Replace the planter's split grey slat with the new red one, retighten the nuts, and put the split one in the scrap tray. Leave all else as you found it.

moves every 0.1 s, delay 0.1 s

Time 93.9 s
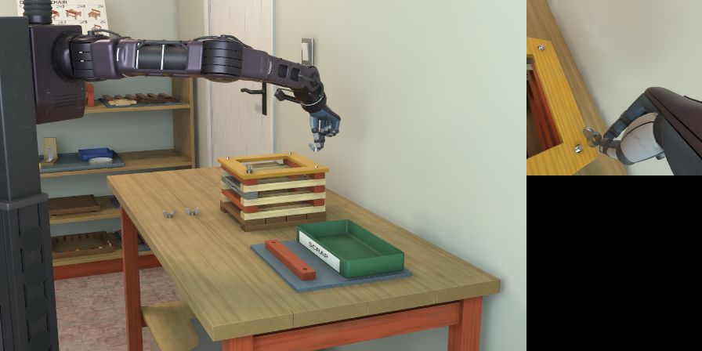C513 R540579698500600500563500578000t513531605i514543606m506537556r492534550l482534545e480521633

R446498503501489501500
R440500504501488501500
R438502504501487501500
R439503504501488501500
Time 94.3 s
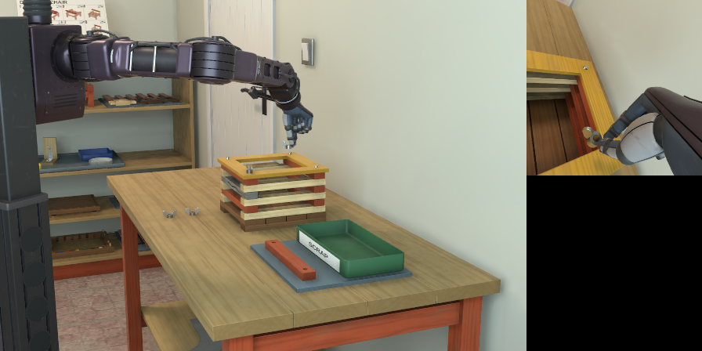C513 R520578700500600501551499586000t513531605i514543606m506537556r492534550l482534545e476522624

R439503504501488501500
R438503504501487501500
R438503504500487501500
R438503504500487502500
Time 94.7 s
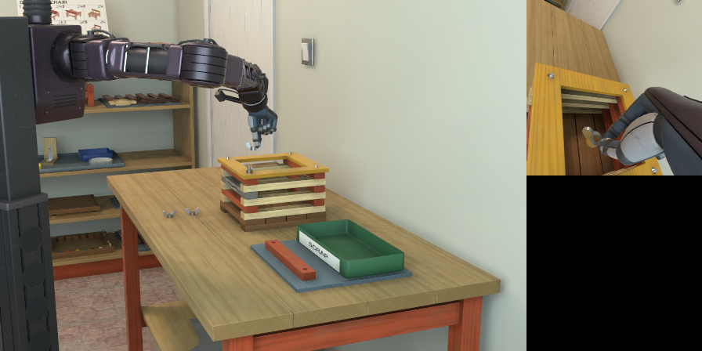C513 R497579701500600502536498593000t513531605i514543606m506537556r492534550l482534545e472523616

R439503504500488502500
R440504504501488501500
R445507504501489501500
R451511504501490501500
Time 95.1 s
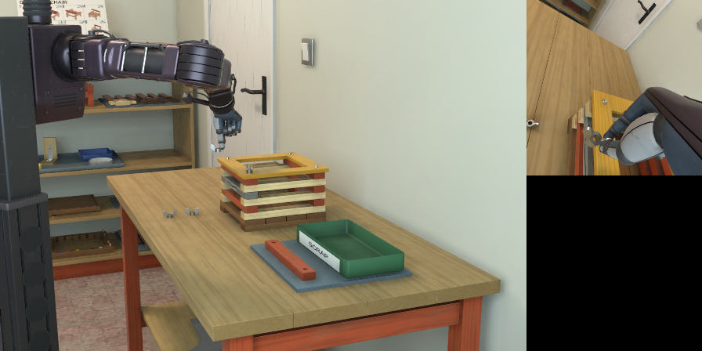C513 R475580703499600503521498598000t513531605i514543606m506537556r492534550l482534545e471523614

R467520503500493501500
R482529502500496501500
R494535501
R498538500
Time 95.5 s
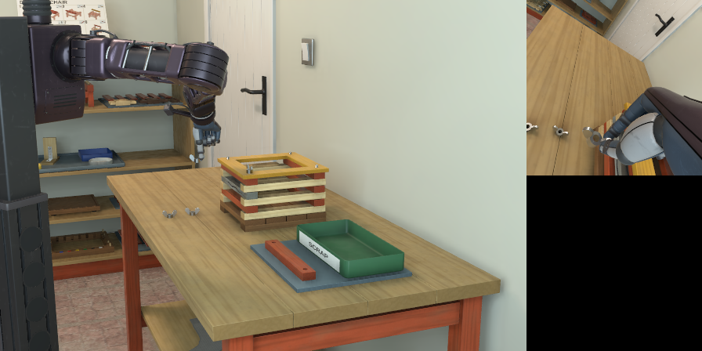C513 R463589704497600503513497599000t513531605i514543606m506537556r492534550l482534545e472524616

R499538500
R499538501e510506519
R500539501e510506521
R500538501
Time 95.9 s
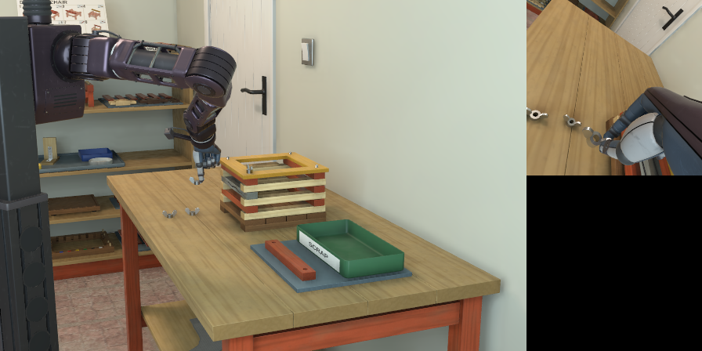C513 R463604704497600503513498599000t513531605i514543606m506537556r492534550l482534545e476527622

R499538500
R498538500
R499536500
R499532500
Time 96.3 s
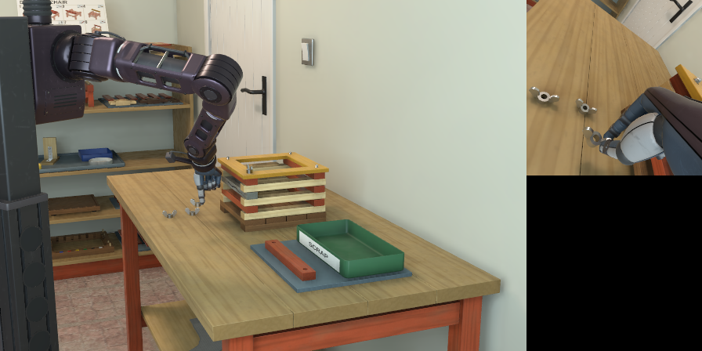C513 R463619704497600503513498599000t513531605i514543606m506537556r492534550l482534545e479531630

R500524500
R499515501t501506498i501495498r500501499
Rt500502500i500498500r500501500
Rt500499500i500501500r500499500
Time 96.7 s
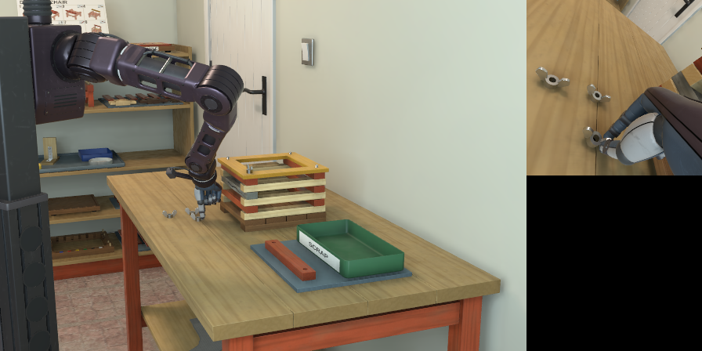C513 R463627704497600503513498599000t513531605i514544606m506537556r492535550l482534545e479537634

Rt500496500i500503500r500499500
Rt500495500i499505500
R500500500t500490499i498512499m500500503r500500502l500499502
Rt500495500i499509500m500500504r500500504l500499503
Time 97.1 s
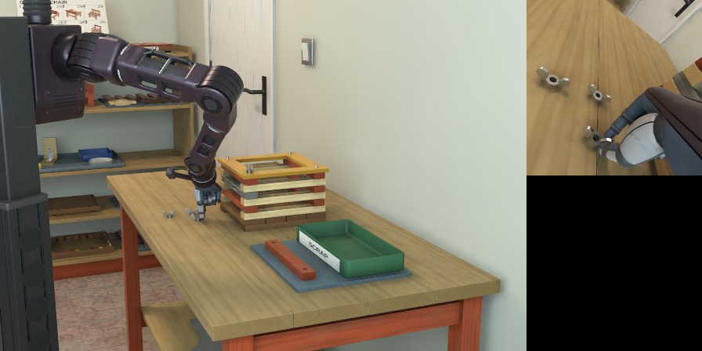C513 R463627704497600503513497599002t512527605i513547606m506537556r492534550l482534545e479538634

Rt500498500m500500504l500499503
Rm500499503r500500503l500500503
Rm500499503
Rm500500502r500500502
hold
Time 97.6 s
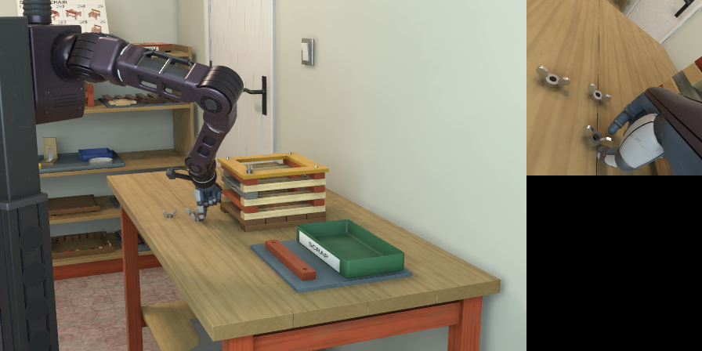C513 R463627704497600503513498599009t512524605i513555605m506536562r492534555l482533550e479538634

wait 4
R500500500
hold
hold
hold
R499492501
R499483501
R499472501
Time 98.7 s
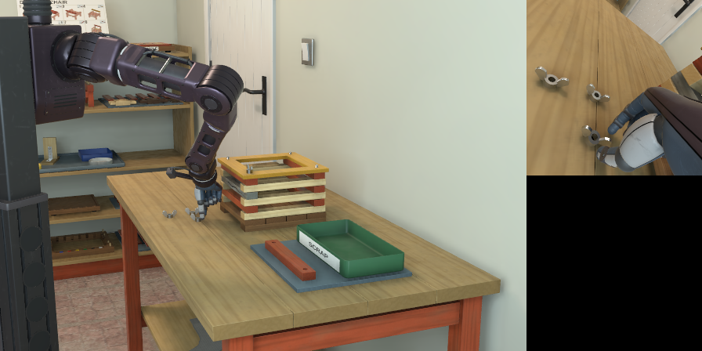C513 R464626704497600503513498599009t512524605i513555606m506537562r492534556l482533550e479537634

R499466500
R500461500
R500460500
R499460500
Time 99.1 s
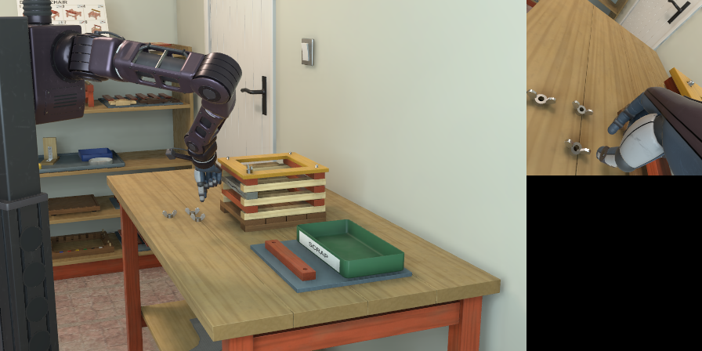C513 R464613704497600503513497599009t512524605i513555606m506537562r492534556l482533550e478530629

R499461501
R499461501
R499461501
R499460500
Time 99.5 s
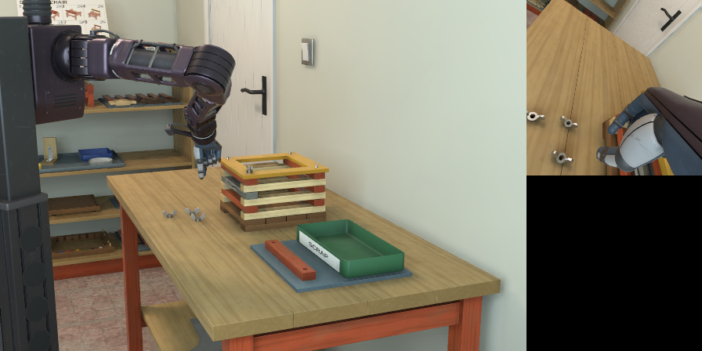C513 R464597704497600503513497599009t512524605i513555606m506537562r492534556l482533550e475526621

R500461499500501500500t500495500i500505500
R508466495499507500500t500490500i500510500
R518474491499513500500
R525484487499518500500
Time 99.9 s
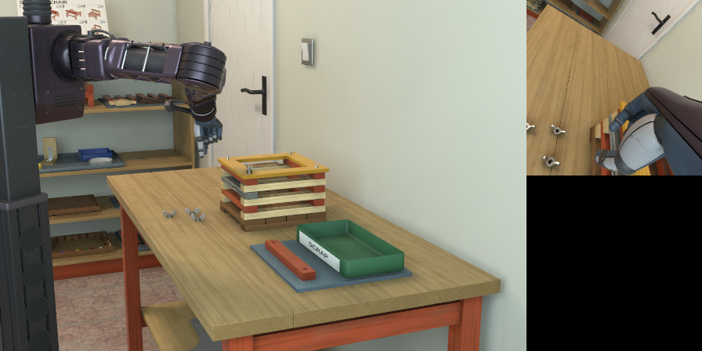C513 R466584702498600503518498598018t512518605i513561606m506537562r492534556l482533550e471524615

R528494485499520499500
R529499484499521499500
R529500484499522499500
R529500485499521499500
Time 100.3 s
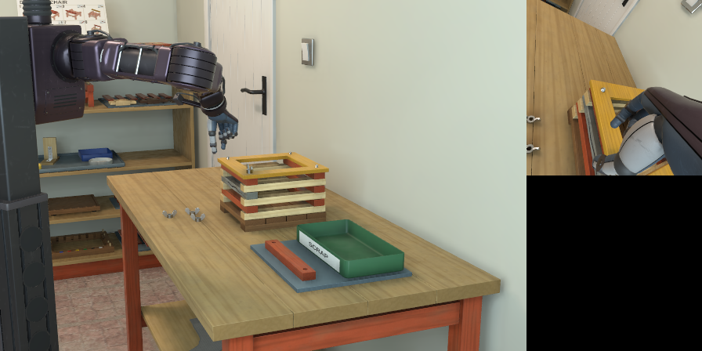C513 R476581696498600502543499590024t512514605i513565606m506537562r492534556l482533550e467524609

R529500485499521499500
R529500485499521499500e494504494
R529500484499521500500
R529500484499521500500
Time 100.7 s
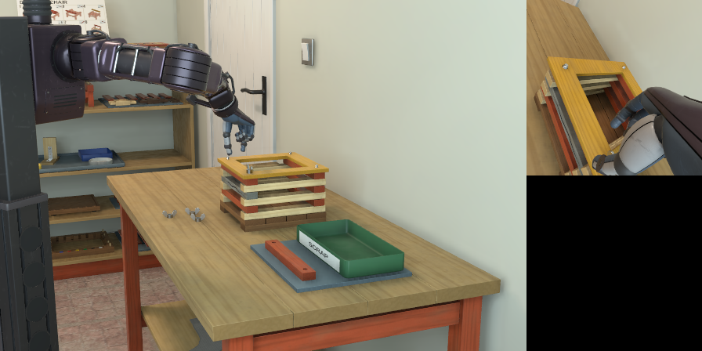C513 R488581690500600501566499575024t512514605i513565606m506537562r492534556l482533550e464524606

R527501485498520499500
R520507490499515499500
R512513495499509499500
R505512498
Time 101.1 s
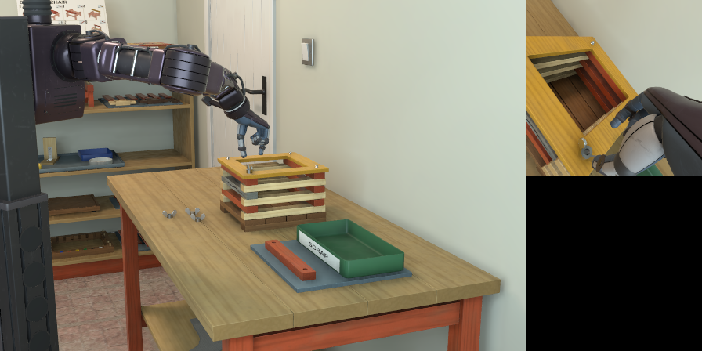C513 R497583684500600500582500557024t512514605i513565606m506537562r492534556l482533550e464525605

hold
R499501501500500500500
R498499501
hold
R499501501
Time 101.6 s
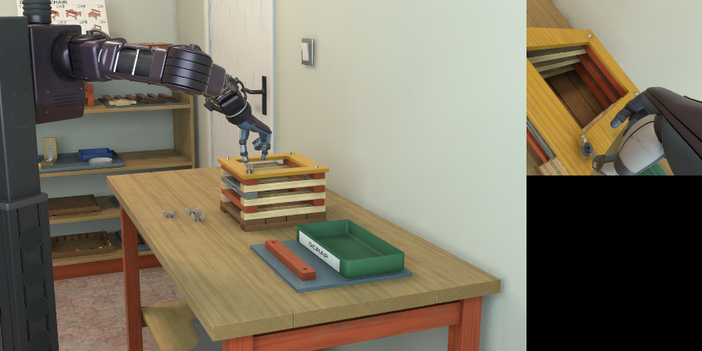C513 R498585684500600500583500556024t512514605i513565606m506537562r492534556l482533550e465525606

R499505501
R499509502
R499512501
R499512501
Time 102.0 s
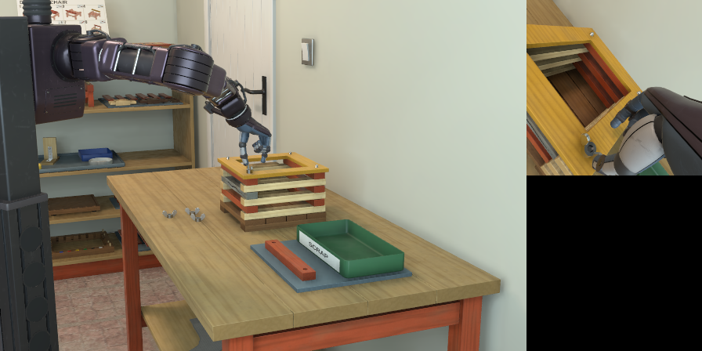C513 R498587684500600500583500556024t512514605i513565606m506537562r492534556l482533550e465525607

R499510500
R501507500
R502504500
R504501500
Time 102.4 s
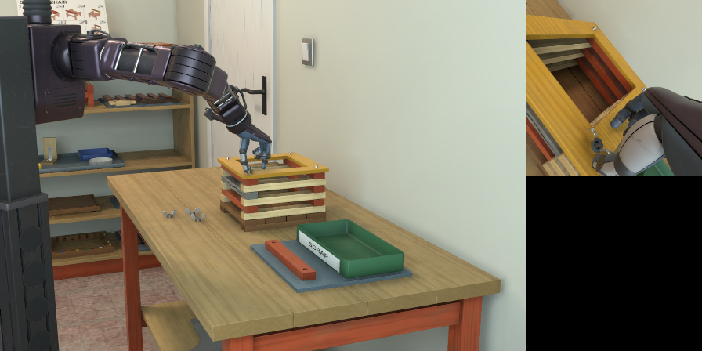C513 R498591684500600500583500556024t512514605i513565606m506537562r492534556l482533550e466525608

R504500500
R504499500
R504499500
R504500501
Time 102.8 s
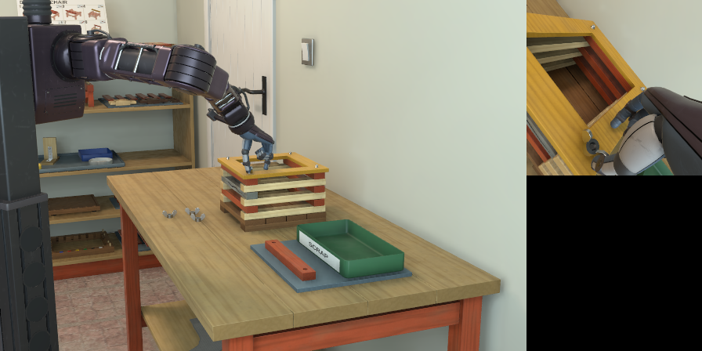C513 R500591684500600500583500556025t513513605i513565606m506537562r492534556l482533550e466525608

R504500501
R504500502t498504500
R504500502t498505499
R504500502t497506499
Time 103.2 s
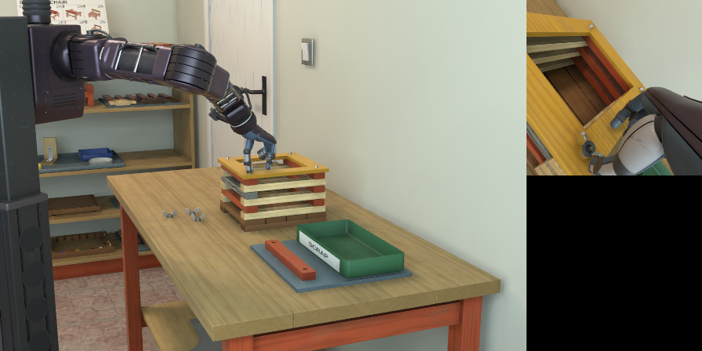C513 R501591684500600500583500556029t514510605i513565606m506537562r492534556l482533550e467525608

R504500503t497508499
R504500504t497508499
R504499504t498509499
R503499504
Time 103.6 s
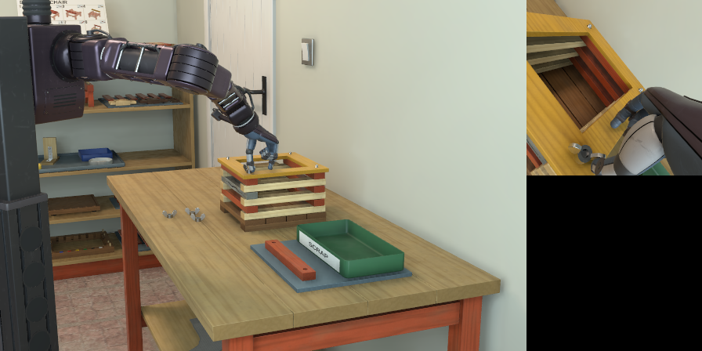C513 R502591684500600500583500556027t512511604i513565606m506537562r492534556l482533550e467524609

R502499504t500508499
R501500504
hold
hold
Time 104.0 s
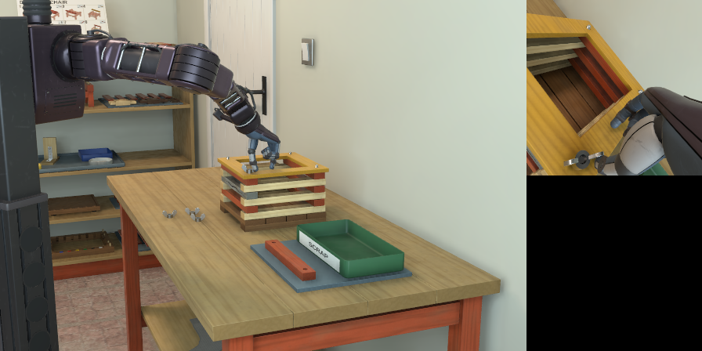C513 R503591685500600500583500556023t510515604i513565606m506537562r492534556l482533550e468524610

Rt502504500
hold
Rt503503501
R500499503t503502501
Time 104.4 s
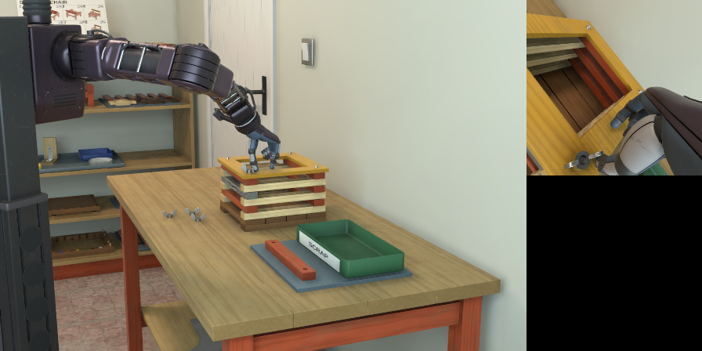C513 R503591685500600500583500556022t511516604i513565606m506537562r492534556l482533550e468524610

R501499504
R502500507t503501500
R501500508
R499500510
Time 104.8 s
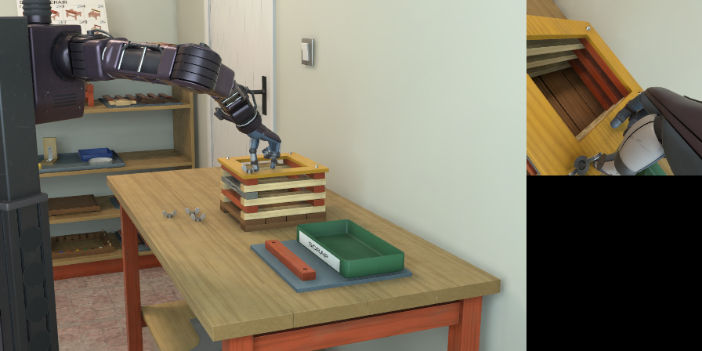C513 R504591687500600500583500556023t512515605i513565606m506537562r492534556l482533550e469524611

R498500511t504502500
R496500511
R493499510
R490499508t504501499
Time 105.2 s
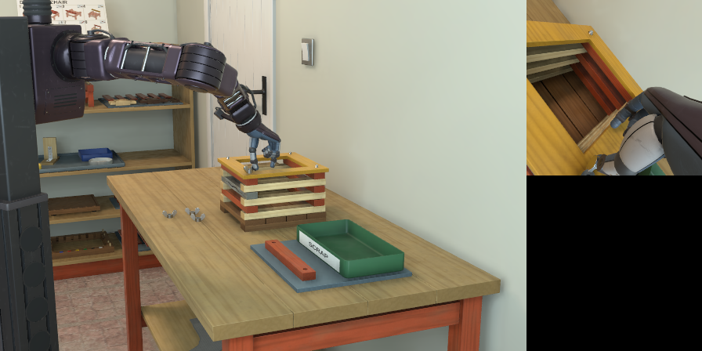C513 R504591690500600500583500556023t512515605i513565606m506537562r492534556l482533550e471524614

R489499506
R488500504
R488500501t504497500
R487500498
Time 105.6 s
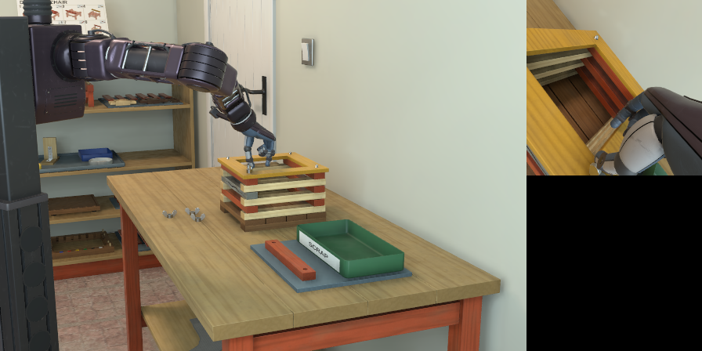C513 R500591692500600500583500556019t513519603i513565606m506537562r492534556l482533550e472524615

R489500495t503495501
R490500493t502494501
R493500491t500493501
R495500490t498493501
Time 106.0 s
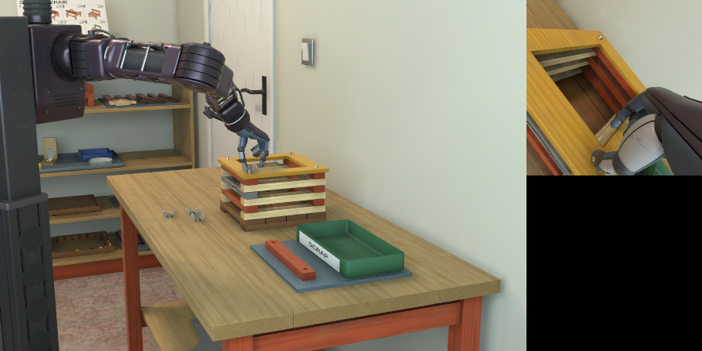C513 R497591690500600500583500556021t517517604i513565606m506537562r492534556l482533550e470524613

R498500490t497494501
R500500490t496495500
R502500490t495496500
R505500491
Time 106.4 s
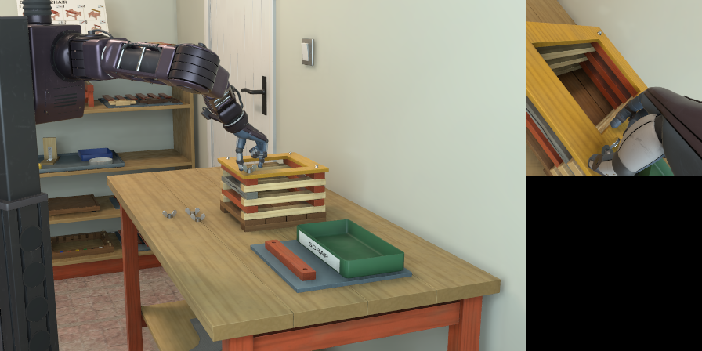C513 R496591686500600500583500556026t516512605i513565606m506537562r492534556l482533550e468524610

R507500493t495499500e494504494
R509500495t495500500
R510499497t495501500
R510499500t495502499
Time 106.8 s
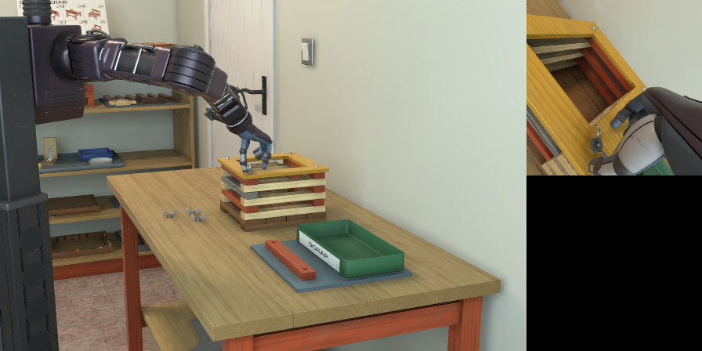C513 R499591684500600500583500556028t514510605i513565606m506537562r492534556l482533550e466525608

R510499503t496504499
R509500506t496505499
R508500507t498506499
R506499509t499506500
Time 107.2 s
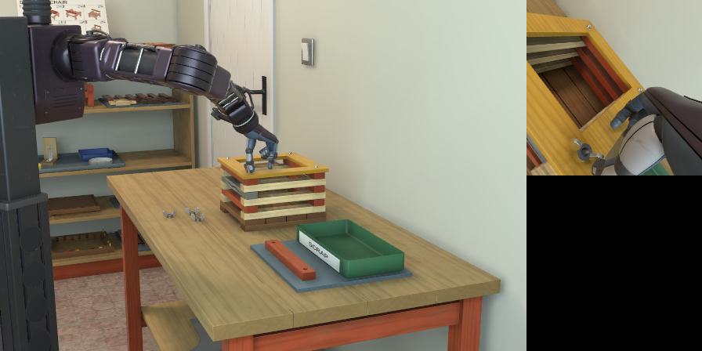C513 R503591684500600500583500556028t510510604i513565606m506537562r492534556l482533550e467525609

R503499510t500507500
R501499510t501507500
R499500510t502507500
R498500508t503506500
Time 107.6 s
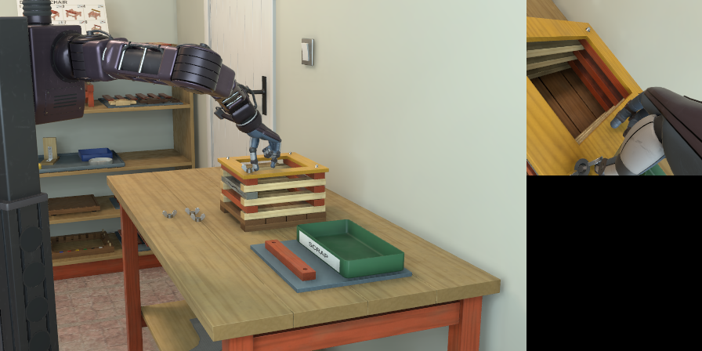C513 R504590687500600500583500556025t508513604i513565606m506537562r492534556l482533550e469524612

R498500506t504505500
Rt505504499
Rt505503499
Rt505502500
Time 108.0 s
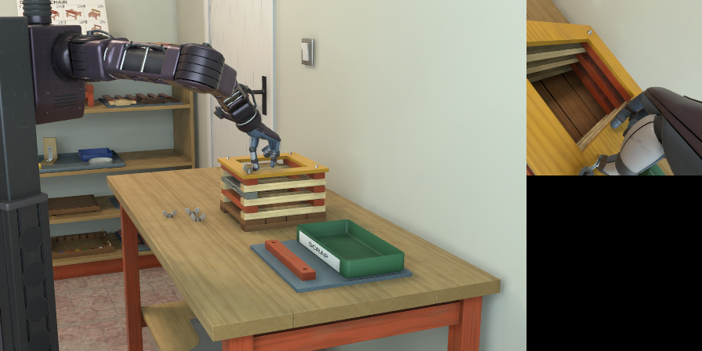C513 R504590689500600500583500556022t510516604i513565606m506537562r492534556l482533550e470524613

Rt505501500
Rt505500500
hold
Rt504499500
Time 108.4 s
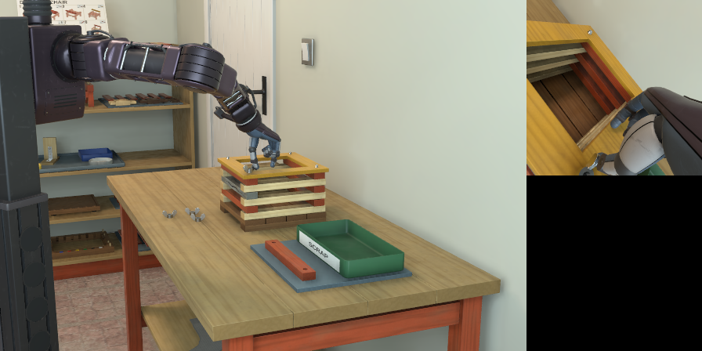C513 R504591689500600500583500556021t512517604i513565606m506537562r492534556l482533550e470524613

hold
hold
Rt503498501
R498499502
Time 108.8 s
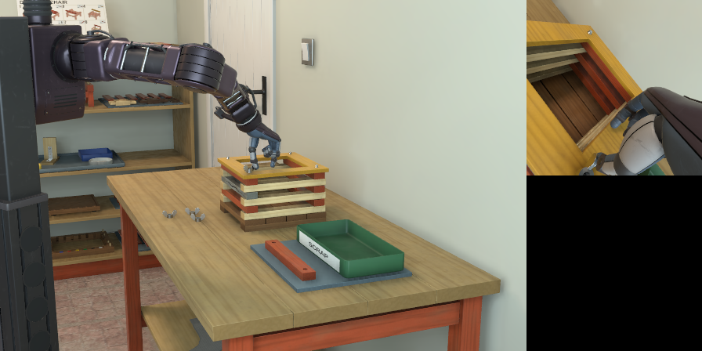C513 R504591689500600500583500556022t513516604i513565606m506537562r492534556l482533550e470524613

R498500503t503498501
R497500504t503498501
R495500506t503498500
R494500507
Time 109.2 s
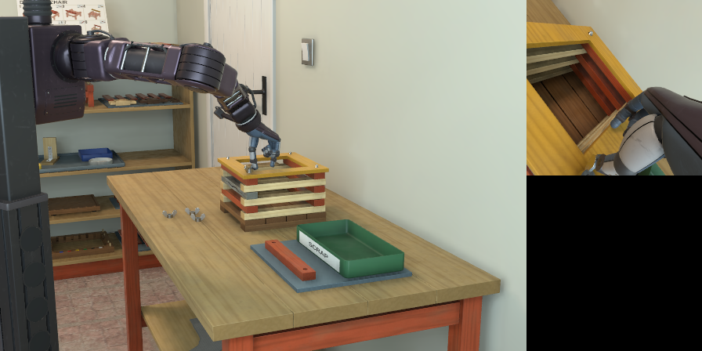C513 R504590690500600500583500556024t513514605i513565606m506537562r492534556l482533550e471524614

R492500507
R490500505
R488499503
R488500501
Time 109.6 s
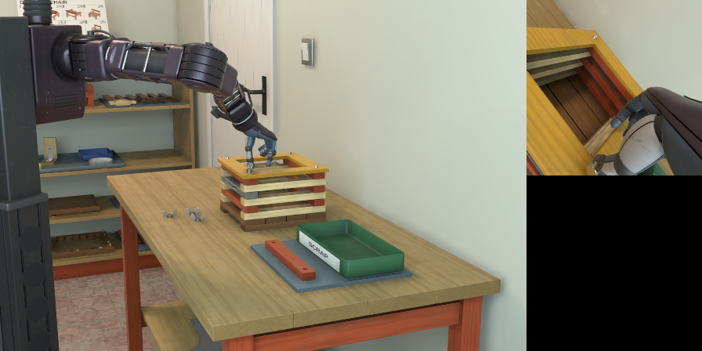C513 R501590692500600500583500556023t513515604i513565606m506537562r492534556l482533550e472524615

R488500498
R489500495t502496501
R491500493
R493500491
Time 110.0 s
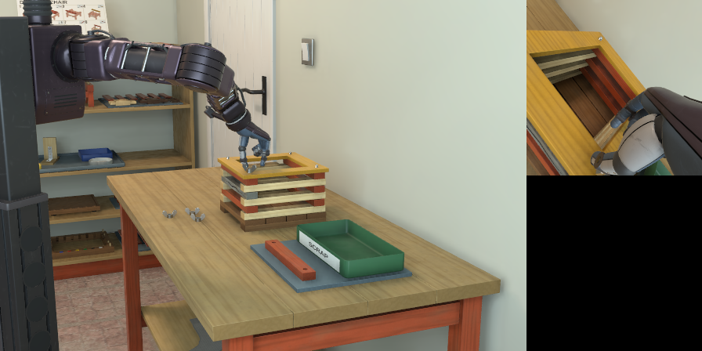C513 R497590691500600500583500556022t516516605i513565606m506537562r492534556l482533550e471524614

R495500490t498496500
R497500490t497496500
R500500490t496496500
R502500490t496497499
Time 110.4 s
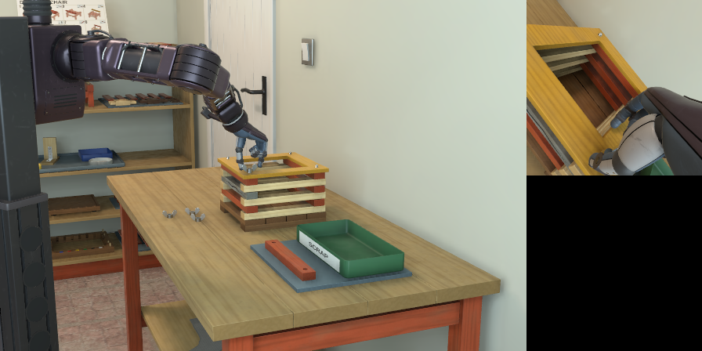C513 R496590688500600500583500556025t516514605i513565606m506537562r492534556l482533550e469524611

R505499491t495497499
R507499493t495498499
R509499495t495499500
R510499497t495501500
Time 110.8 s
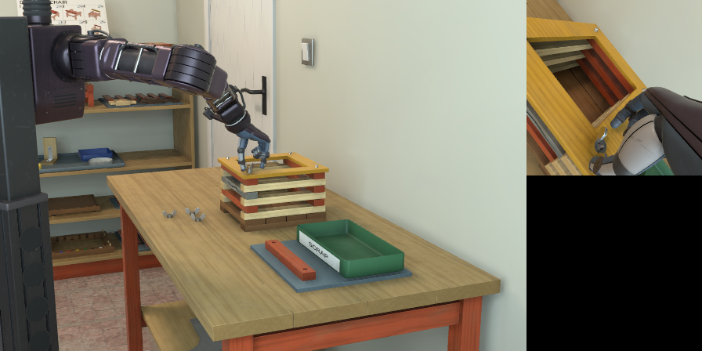C513 R498590684500600500583500556027t515511604i513565606m506537562r492534556l482533550e466525608

R510499500t495502500
R510500502t495504500
R509500505
R508500507t498506499
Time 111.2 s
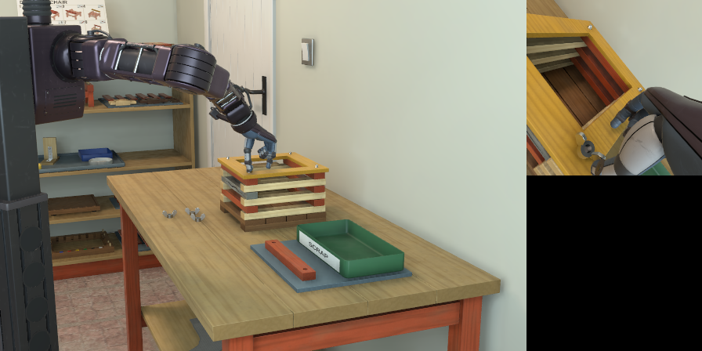C513 R502590684500600500583500556029t511509605i513565606m506537562r492534556l482533550e466524608

R506499509t499506499
R504499511t500507499
R502499511t501506500
R500500512t503506500
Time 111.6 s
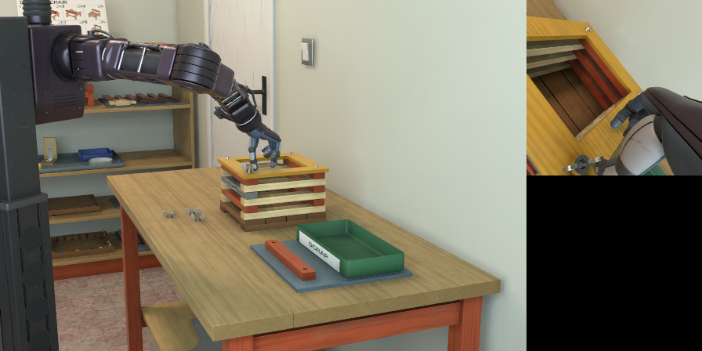C513 R504590687500600500583500556026t508512604i513565606m506537562r492534556l482533550e469524611

R497500512t504506500
R495500511
R492499509t505505500
R490499507
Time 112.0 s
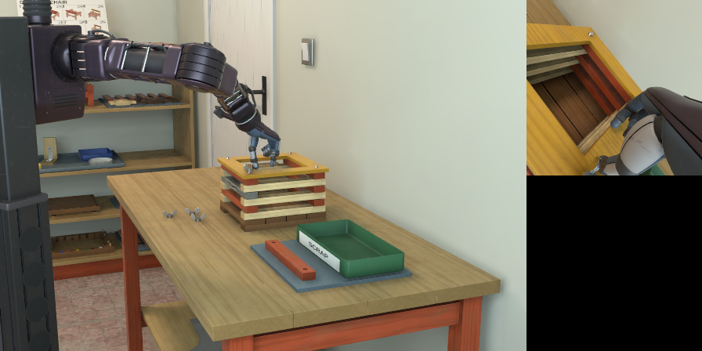C513 R503590690500600500583500556022t509516604i513565606m506537562r492534556l482533550e471524614

R489499505t506501500
R488500503t506499500
R488500501t506497501
R488501498t505495501
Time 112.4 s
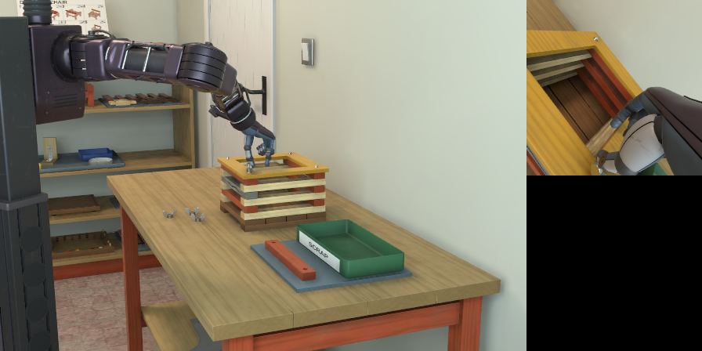C513 R500590692500600500583500556018t512520604i513565606m506537562r492534556l482533550e472524615

R489501495t504494501
R490501492t502493501
R493500490t500493501
R495500490t498493500
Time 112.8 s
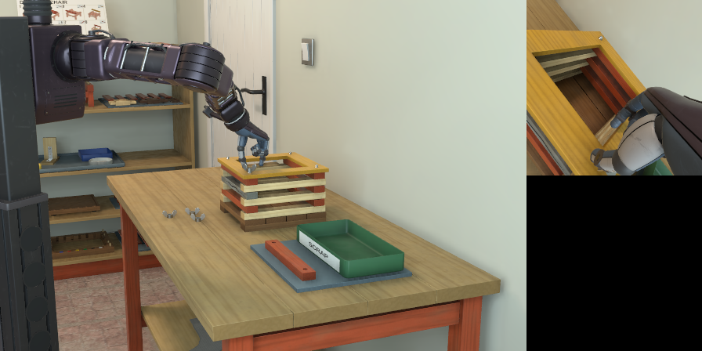C513 R496590690500600500583500556021t518517605i513565606m506537562r492534556l482533550e470524613

R499499490t496494500
R501499490t495495500
R503499491t495496500
R505500492t494497500
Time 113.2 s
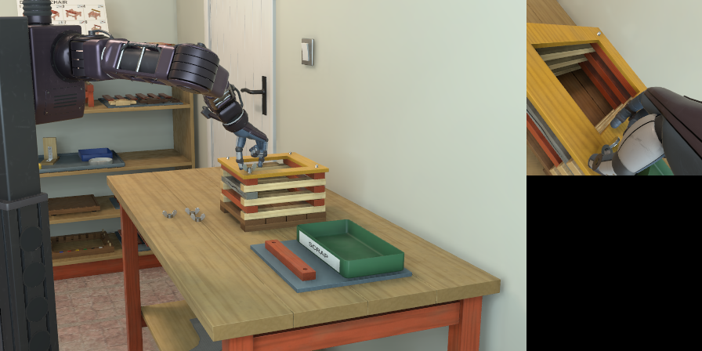C513 R496590686500600500583500556026t516512605i513565606m506537562r492534556l482533550e468524610

R507500493
R509500495t494500499e496502496
R510499497e498503498
R510499501t495503499
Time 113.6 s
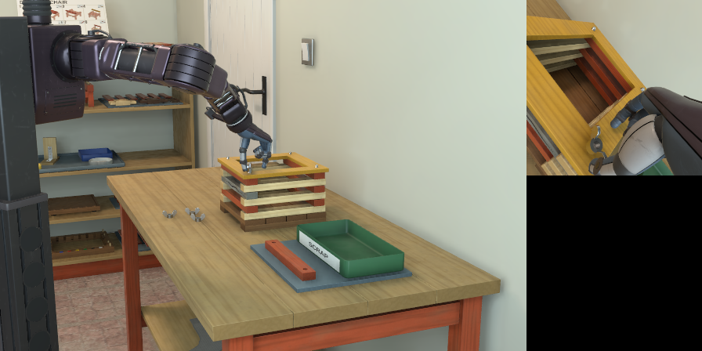C513 R499590684500600500583500556029t513510605i513565606m506537562r492534556l482533550e466524608

R509500503
R509500506t497505500
R508499508t498506500
R506499509t499507500
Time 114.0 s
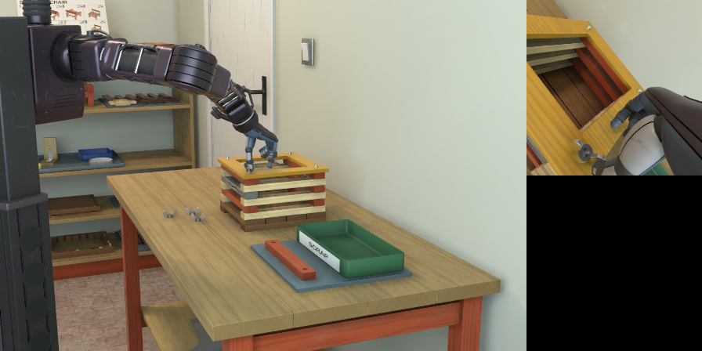C513 R503590684500600500583500556029t510509604i513565606m506537562r492534556l482533550e467525609

R503500511t500507500
R501500511t502507500
R499500512t503507500
R497499511t504506500
